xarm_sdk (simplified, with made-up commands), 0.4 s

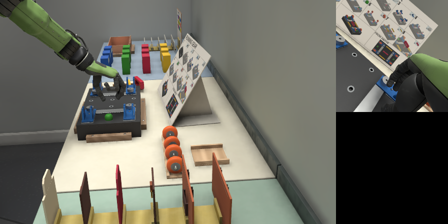R 280 -549 123, 4 -7 -100, 58 -81 8, 34, tips 15 22 124, 24 71 126, 7 72 125, -10 40 66. Base. Camera -749 -1173 566, 85 34 -39, 36 -93 -3
arm.set_servo_cartesian([279.6, -549.5, 123.1, 175.3, 0.7, 35.5])
arm.set_gripper_position(304)
arm.move_thumb(15.4, 22.2, 124.3)
arm.move_index(23.7, 71.3, 125.6)
arm.move_middle(6.8, 71.7, 125.4)
arm.move_ring(-9.9, 40.1, 66.2)
base.move(0.0, 0.0, 0.0)

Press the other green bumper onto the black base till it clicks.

arm.set_servo_cartesian([358.9, -515.7, 155.0, 172.4, 2.8, 35.9])
arm.set_gripper_position(313)
arm.move_thumb(15.3, 21.9, 124.2)
arm.move_index(23.8, 71.1, 125.5)
arm.move_middle(7.1, 71.8, 125.1)
arm.move_ring(-9.9, 40.1, 65.6)
